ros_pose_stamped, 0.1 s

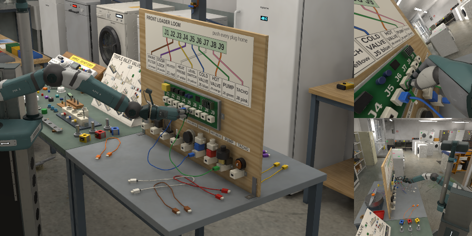R 55 873 257, -57 80 -16, 81 58 0, 0, tips 14 42 125, 17 51 125, 6 45 63. Base. Camera 2245 827 995, -94 0 -33, 0 100 -1
pose: {position: {x: 0.0551, y: 0.8725, z: 0.2569}, orientation: {x: -0.349, y: -0.675, z: -0.296, w: 0.578}}
gripper: {position: 0.0000}
thumb: {thumb_x: 0.0142, thumb_y: 0.0421, thumb_z: 0.1246}
index: {index_x: 0.0167, index_y: 0.0507, index_z: 0.1254}
middle: {middle_x: 0.0065, middle_y: 0.0450, middle_z: 0.0627}
base: {forward: 0.0000, left: 0.0000, turn_left: 0.000}

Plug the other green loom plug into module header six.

pose: {position: {x: 0.0552, y: 0.8714, z: 0.2576}, orientation: {x: -0.349, y: -0.675, z: -0.296, w: 0.578}}
thumb: {thumb_x: 0.0182, thumb_y: 0.0685, thumb_z: 0.1121}
index: {index_x: 0.0217, index_y: 0.0247, index_z: 0.1124}
middle: {middle_x: 0.0065, middle_y: 0.0451, middle_z: 0.0626}
base: {forward: -0.0002, left: 0.0000, turn_left: 0.002}
